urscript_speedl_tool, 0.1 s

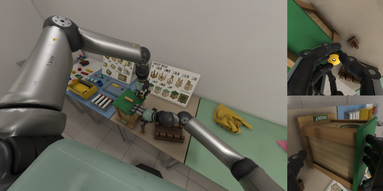R -40 586 346, -70 57 43, -49 -82 29, 109, tips 0 -64 145, 23 63 147, 0 63 146, -23 63 146. L -9 523 463, 0 100 1, 98 0 20, 17, tips 0 16 144, 23 2 143, 0 -18 147, -23 -9 146. Base. Head 20 48. Camera 729, 0 75 66, 100 0 0

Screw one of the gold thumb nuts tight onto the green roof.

speedl(in_tool([0.000, 0.000, 0.000, 0.00, 0.00, 0.00]), a=5) # right
rq_move(64) # right
set_thumb([0.000, 0.000, 0.000]) # right
set_index([0.000, 0.000, 0.000]) # right
set_middle([0.000, 0.000, 0.000]) # right
set_ring([0.000, 0.000, 0.000]) # right
speedl(in_tool([-0.004, -0.001, 0.000, -0.04, 0.01, 0.12]), a=5) # left
rq_move(252) # left
set_thumb([0.000, 0.000, 0.000]) # left
set_index([0.000, 0.000, 0.000]) # left
set_middle([0.000, 0.000, 0.000]) # left
set_ring([0.000, 0.000, 0.000]) # left
set_base([0.000, 0.000, 0.00])
set_head([0.00, 0.00])
